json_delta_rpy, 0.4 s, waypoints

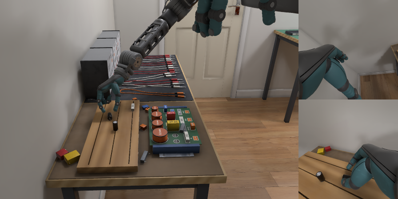R 492 -302 63, 16 60 -78, 96 -27 0, 16, tips 15 25 124, 15 69 125, 7 44 74, -10 40 66. L 449 242 459, 0 0 -100, -100 0 0, 96, tips 15 12 123, 21 -106 124, 4 -106 125, -13 -107 122. Base. Camera 702 497 514, -38 -81 -45, -90 43 -1

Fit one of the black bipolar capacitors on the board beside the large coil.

{"right": {"position": {"x": -0.7, "y": -3.6, "z": -4.9}, "rotation": {"roll": 5.8, "pitch": -2.0, "yaw": 0.0}, "thumb": {"thumb_x": 0.1, "thumb_y": 0.3, "thumb_z": 0.0}, "index": {"index_x": -0.1, "index_y": 0.0, "index_z": 0.0}, "middle": {"middle_x": 0.0, "middle_y": 0.1, "middle_z": 0.3}, "ring": {"ring_x": 0.0, "ring_y": 0.0, "ring_z": 0.1}}, "left": {"position": {"x": 0.1, "y": 0.1, "z": 0.1}}, "base": {"forward": 0.1, "left": 0.0, "turn_left": 0.0}}
